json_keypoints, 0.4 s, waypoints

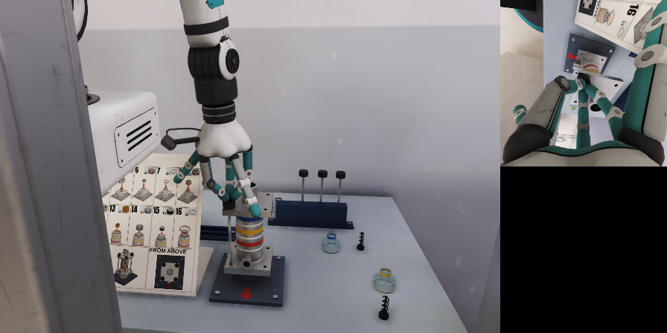R 341 -167 224, 6 -6 -100, 78 -62 9, 3, tips 0 -8 145, 113 -36 129, 6 8 147, -7 8 147, -112 -36 130. Base. Camera -326 -287 520, 94 11 -34, 11 -99 -1
{"arm": {"points": [333.3, -159.3, 343.3, 331.6, -159.3, 222.8, 349.8, -173.7, 224.8], "thumb": [0.0, -8.1, 145.5], "index": [113.0, -36.4, 129.1], "middle": [6.0, 7.8, 146.6], "ring": [-7.0, 8.5, 146.9], "little": [-111.9, -36.5, 130.1]}, "base": [0.0, 0.0, 0.000]}

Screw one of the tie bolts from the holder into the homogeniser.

{"arm": {"points": [335.5, -159.3, 346.4, 327.4, -158.5, 225.5, 356.5, -174.5, 228.0], "thumb": [0.0, -17.0, 149.5], "index": [112.2, -36.2, 129.5], "middle": [5.0, 14.9, 149.3], "ring": [-4.7, 10.1, 147.4], "little": [-113.3, -36.8, 128.4]}, "base": [0.4, -0.1, 0.000]}
